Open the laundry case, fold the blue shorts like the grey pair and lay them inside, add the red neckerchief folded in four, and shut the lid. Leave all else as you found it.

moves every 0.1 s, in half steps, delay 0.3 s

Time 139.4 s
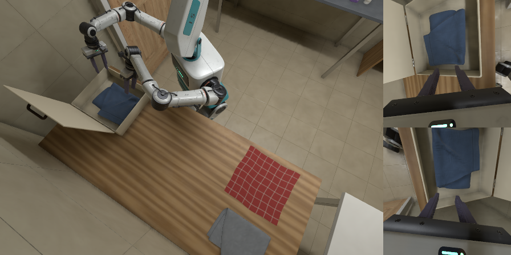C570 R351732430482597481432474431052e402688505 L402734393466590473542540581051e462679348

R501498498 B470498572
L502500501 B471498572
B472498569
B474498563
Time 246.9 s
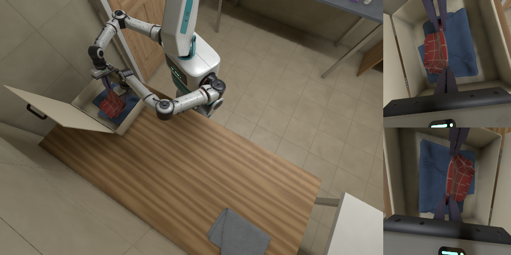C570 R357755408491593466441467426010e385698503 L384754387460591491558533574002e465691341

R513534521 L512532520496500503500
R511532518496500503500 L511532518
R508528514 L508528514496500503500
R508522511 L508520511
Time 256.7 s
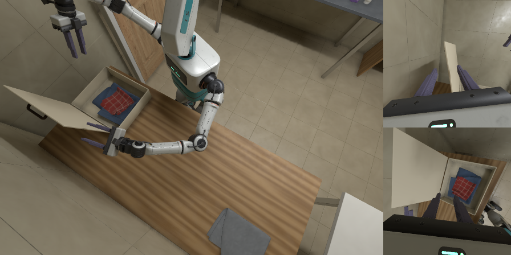C570 R362665402479591463539542582041e399654478 L374688313405500533532475592063e505719306

R500496500
R500498500
hold
hold
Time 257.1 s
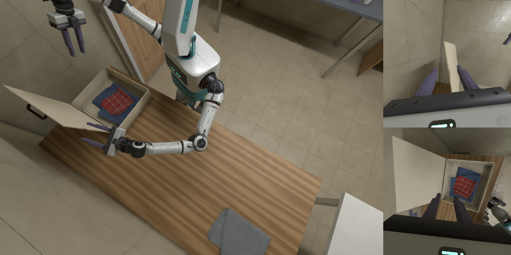C570 R362663402478591464547542578041e400653476 L374688313405500533532475592063e505719306

L483500506
L467502514503500499493
L451502523
L442502525503500499486
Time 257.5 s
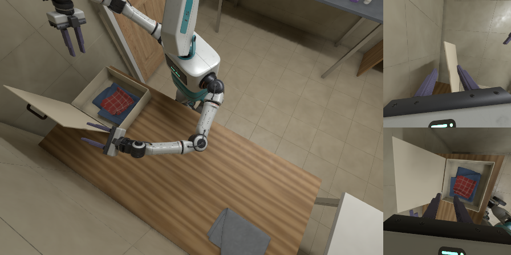C570 R362663402478591464547542578041e400653475 L374688313405500533532475592063e505719306

L440502528503500499500
L445500529502498501487
L459498523500498500500
R500500500 L472500517500500500493
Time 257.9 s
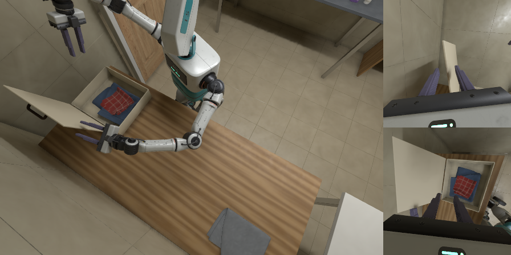C570 R362663402478591464547542578041e400653475 L364689317406500533532474591049e496717310

L487500511497500501500
L499498511
L507496508495500502500
L508496511495500502500
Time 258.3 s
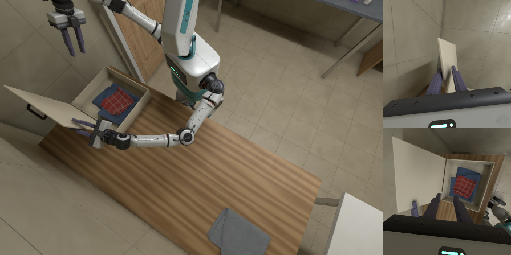C570 R362663402478591464547542578041e400653475 L355689322406500533532473591029e488715314

L510494515492500502500
L514494524489500503500
L519492531486500504500
L521494537483500506500
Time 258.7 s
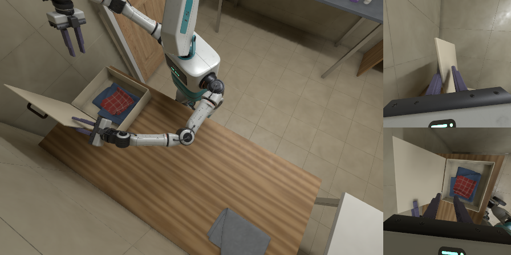C570 R362663402478591464547542578041e400653475 L356688325405500533532477592029e489715313

L521494540483500506500
L523496541481500505500
L523498541481500505500
L523498541481500505500
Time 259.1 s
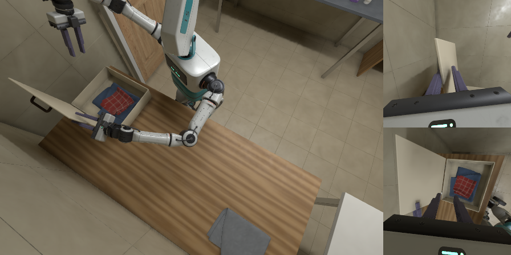C570 R362663402479591464547542578041e400653475 L360687332405500532532489594029e494714310

L523500541481502505500
L521502540481502505500
L521504540481500505500e522472489
L522506538483500506500e522472489
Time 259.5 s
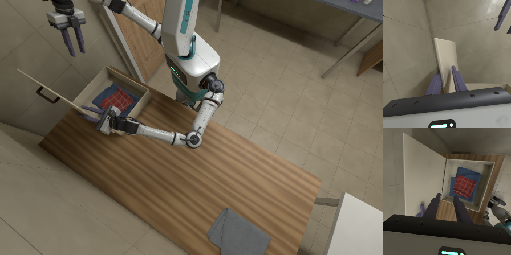C570 R362663402479591464547542578041e400653475 L364686339405500532532502595029e499711308

L519506531485500506500
L515506527486500504500
L510506519490500501500
L505502512495500502500
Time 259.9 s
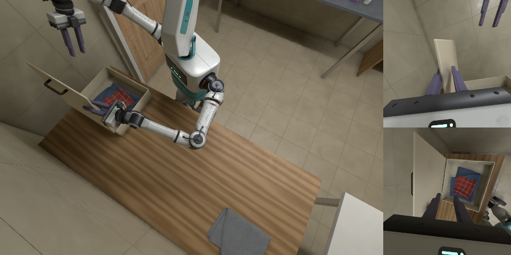C570 R362663402479591464547542578041e400653475 L369687347405500532532517593029e503706306

L503500504
hold
hold
hold
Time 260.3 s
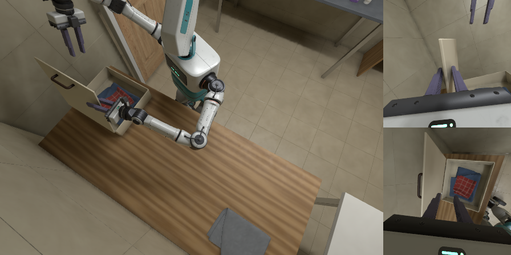C570 R362663402478591464547542578041e400653475 L372688352405500532531524592029e504707305

L503502504497500501500
L504504509495500502500
L509506517492500502500
L512508523489500503500
L517510528486500504500
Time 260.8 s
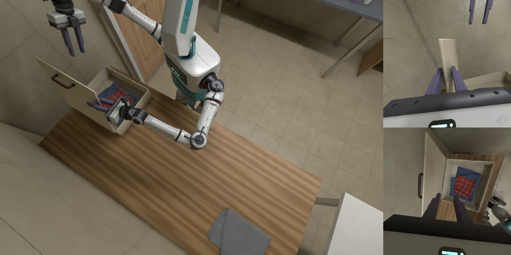C570 R362663402478591464547542578041e400653475 L373688352405500532531526591029e504708305

L519512531485502506500
L518514533483502506500
L518516533483500506500
L518518533484500505500e501524503
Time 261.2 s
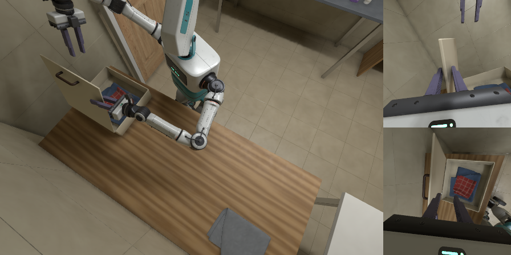C570 R362663402478591464547542578041e400653475 L375690357405500532530534589029e504711305

L518518533484500505500e501518503
L517520530483500506500e501520503
L517520530483500506500e501520503
L515520527485500506500
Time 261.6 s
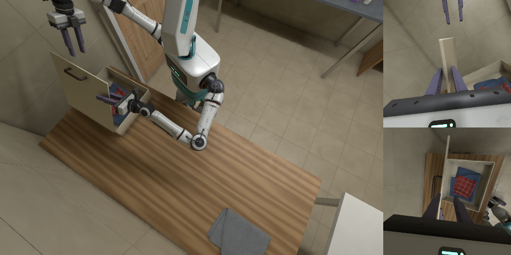C570 R362663402478591464547542578041e400653475 L379693364406500533529546584029e505717306

L512516523489500503500
L507512516492500502500
L504506509495500502500
L503504504497500501500
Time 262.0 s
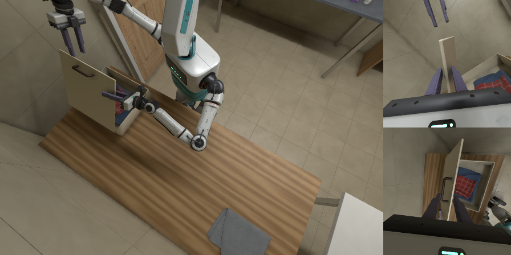C570 R362663402478591464547542578041e400653475 L383697370405500533526557578029e505721306

hold
hold
R497514496500500500489
R494530490500500500484
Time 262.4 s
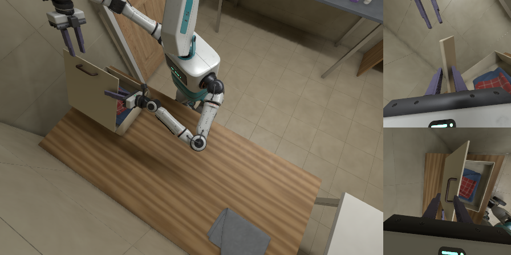C570 R362663402478591464547542578041e400653475 L385699373405500532526561575029e505723307

R491544483
R488552480e486516513
R487554479
R489552478
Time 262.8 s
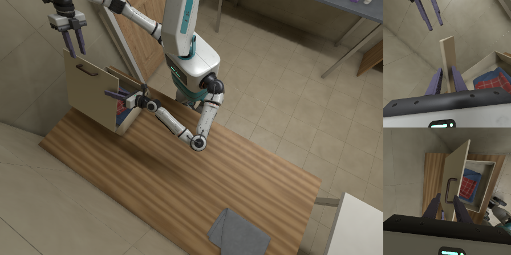C570 R361666401478591464547542578041e399654476 L385699373405500533526561575029e505723307

R488552480
R488546480
R491538483
R492530489
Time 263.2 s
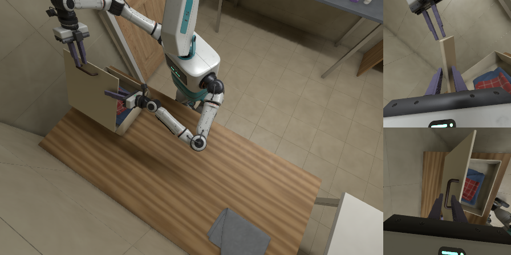C570 R359677396478591464547542578025e396658478 L385699373405500533526561575029e505723307

R495522493
R497514494
R497508496
hold
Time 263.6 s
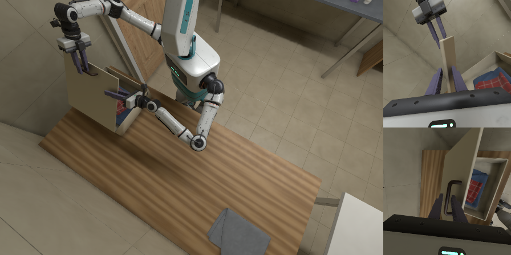C570 R357686393478591464547542578025e393662478 L385699373405500533526561575029e505723307

hold
hold
R503500499500500500495
R502500501
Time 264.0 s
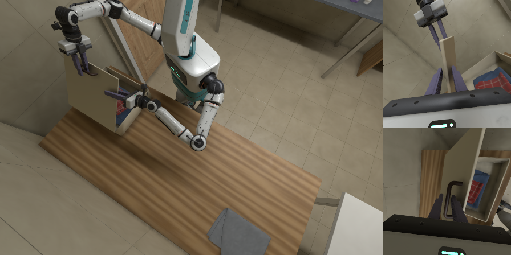C570 R356688392478591464547542578025e392663478 L385699373405500533526561575029e505723307

hold
hold
R500500500500500500495
R500500500500500500495
R500500500500500500495
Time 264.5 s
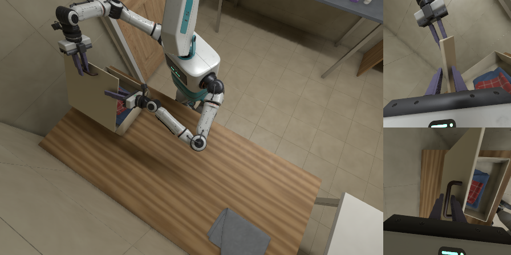C570 R356688392478591464547542578020e392663479 L385699373405500533526561575029e505723307

R500500500500500500495
R498500499500500500496
hold
hold
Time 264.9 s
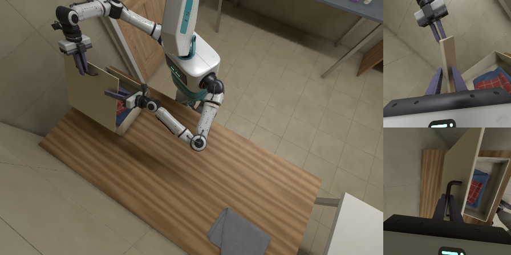C570 R356688392478591464547542578012e392663479 L385699373405500533526561575029e505723307

R500502500
R500502500500498500505
hold
hold
L500500500500500500519
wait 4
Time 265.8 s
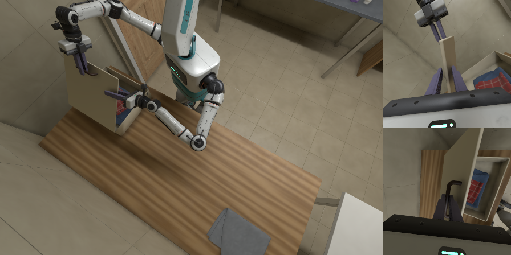C570 R356688392479591464547542577012e392663479 L385699373405500533526561575029e505723307

hold
L505500498500500500505
L519500495
L540502486500500500504
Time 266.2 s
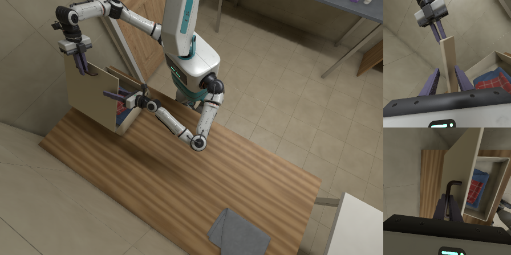C570 R356688392479591464547542577012e392663479 L385699373405500532526561575048e505723307

L560502479
L576500476500500500513
L584500474
L581500474500500500526e597474491
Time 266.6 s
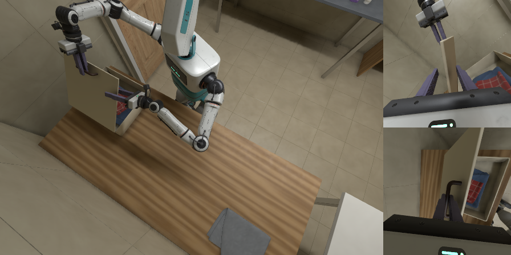C570 R356688392479591464547542577012e392663479 L391699371405500532525561575057e513723304

L571500476
R500502500 L556500481500502500524
R503504504 L543502485
R506510510 L528502491500500500513
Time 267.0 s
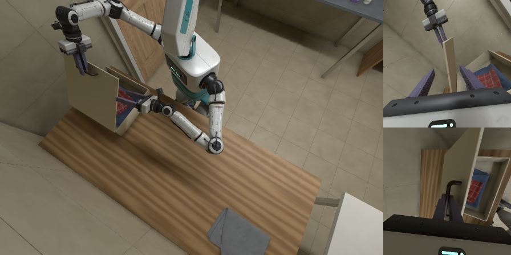C570 R356688392479591464547542577012e392663479 L408699365405500532525561575096e534719302

R509514517501498503500 L519500495
R512518523
R517524528499500502500e500510544 L504500497
R520530534
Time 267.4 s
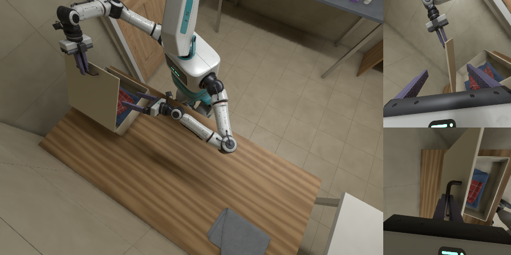C570 R357689394479591464547542577012e392664481 L417700362405500532525561575128e543717302

R522536538499498502500 L500500500
R523540541
R523544541
R521546540501498503500
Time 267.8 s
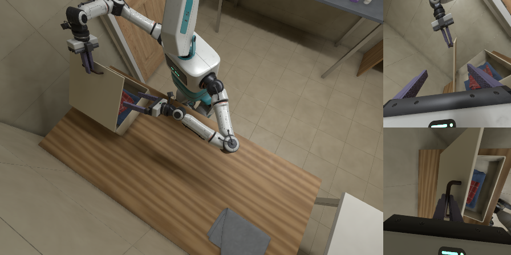C570 R361694400477590463547544577012e392667490 L418699361405500532525561575128e545716302

R522548538499498502500
R521550537
R520552534500498500500
R519554531499498502500
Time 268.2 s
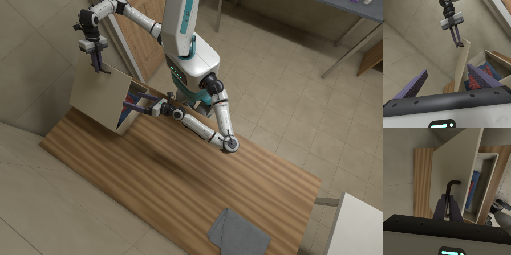C570 R366704408477589462547545576012e392674502 L418699361405500532525561575128e545716302

R517556530e513532542
R515556527501498503500
R513556526
R514558524499498502500
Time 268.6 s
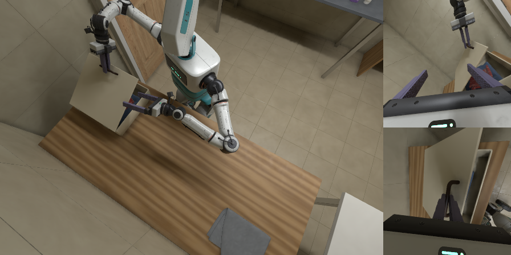C570 R370715416476588460546547575012e393683512 L418699361405500532526561575128e545716302

R512558520
R511554518499498502500
R508548514
R505540512
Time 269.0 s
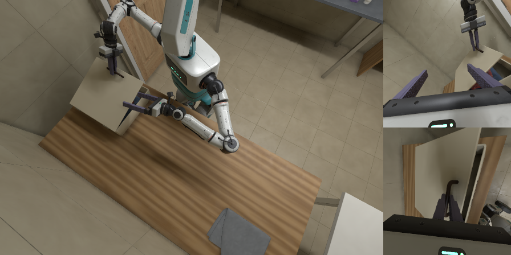C570 R374728421475588459546548575012e397691520 L418699361405500532525561575128e545716302

R504532509
R503524506
R502516505499500502500
R501514503
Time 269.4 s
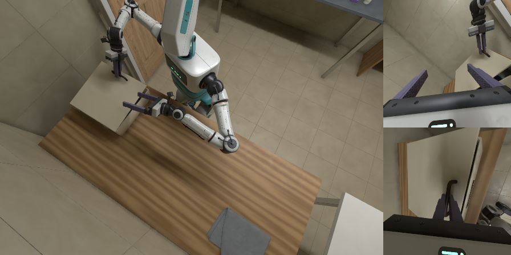C570 R375739424475587458545549574012e399698525 L418699361405500532525561575128e545716302

R503516504
R503514504
R501514503
R501510503
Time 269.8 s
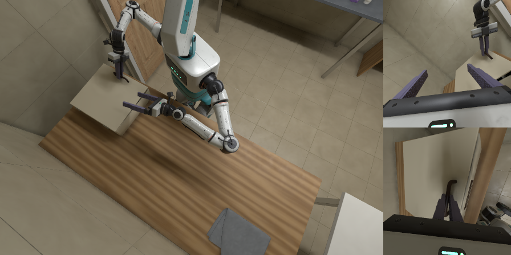C570 R376744425474587457545550574012e401701527 L418699361405500532525561575128e545716302

R501506503
hold
hold
R499500502
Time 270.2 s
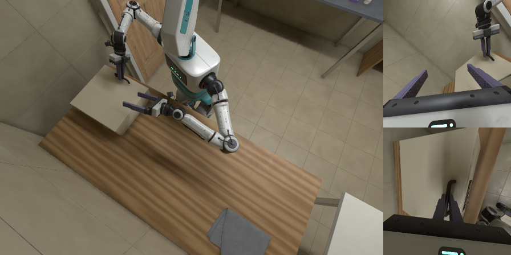C570 R376747425474587457545550574012e401702528 L418699361405500532525561575128e545716302

hold
hold
R499498502500500500529
hold
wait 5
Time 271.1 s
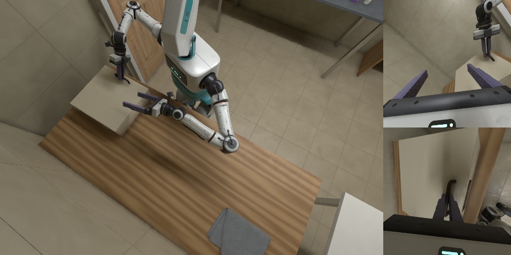C570 R376748425474587457545550574012e402702528 L418699361405500532525561575128e545716302

hold
R503496502500498500503
R505486507
R507472513
R510460515
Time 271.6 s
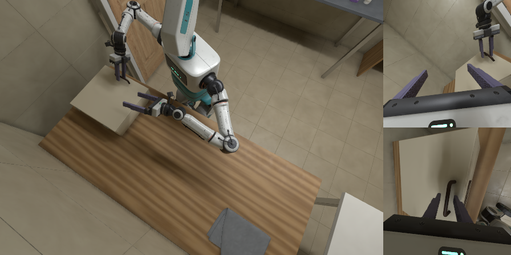C570 R376748426474587457545550574041e402702528 L418699361405500532525561575128e545716302

R510446515500500500520
R507430513
R503418506502502501532
R502412501
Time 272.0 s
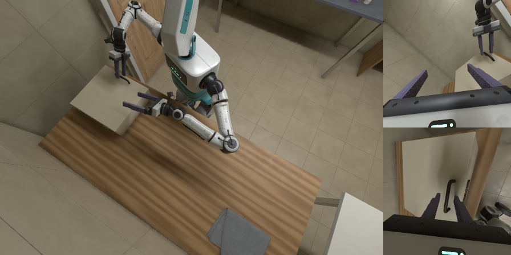C570 R378742428474587457544550574044e403702529 L418699361405500532525561575128e545716302

R499414497500500500540e490454481
R496420495500500500532e491452479
R495428493500500500500
R496440491
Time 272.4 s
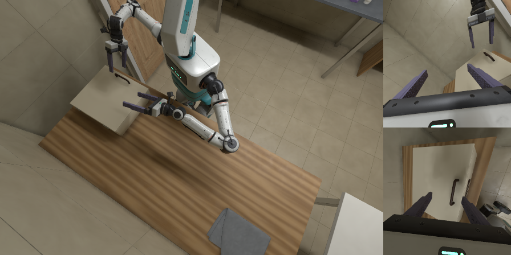C570 R379725430474587458545550574096e401697527 L418699361405500532525561575128e545716302

R495454493
R497470496
R499484497
hold
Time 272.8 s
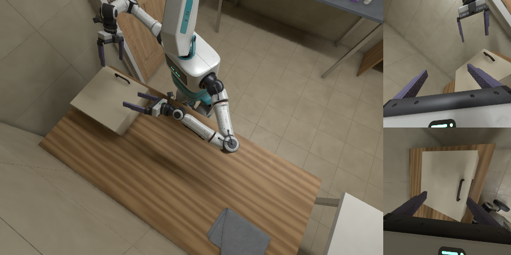C570 R378709428474587457545550574128e399688522 L418699361405500532525561575128e545716302

R498498499
hold
R500500500
hold
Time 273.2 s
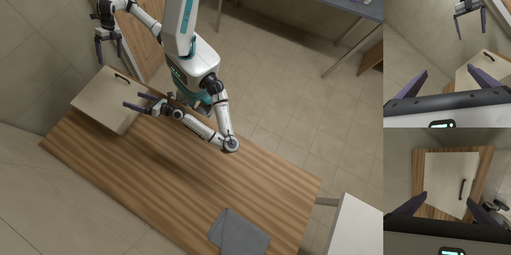C570 R378705428474587457545550574128e398686520 L418699361405500532525561575128e545716302

hold
hold
hold
hold
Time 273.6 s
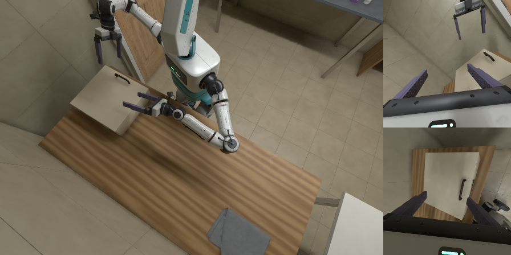C570 R377704428474587457545550574128e398686520 L418699361405500532525561575128e545716302

hold
hold
hold
